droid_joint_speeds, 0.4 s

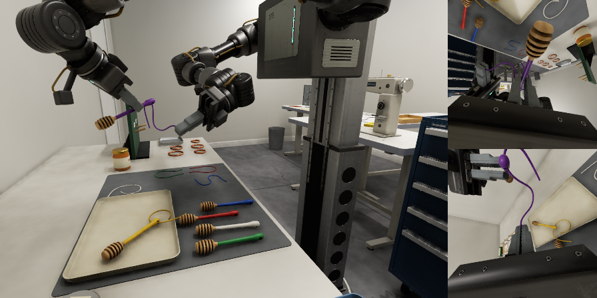R joints 68 -9 -109 100 1 -88 150, 487 186 222, 85 34 -41, -5 -71 -71, 1. L joints 98 6 -139 41 -63 89 156, 586 140 279, -52 -54 -66, 52 -81 26, 9. Torso joints 836. Base. Camera 551 745 332, -28 -92 -28, -96 29 -1

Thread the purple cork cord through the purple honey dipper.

[0.00, 0.00, 0.00, 0.00, 0.00, 0.00, 0.00, 1.00, 0.00, 0.00, 0.00, 0.00, 0.00, 0.00, 0.00, 1.00, 0.000, 0.000, 0.000, 0.000]
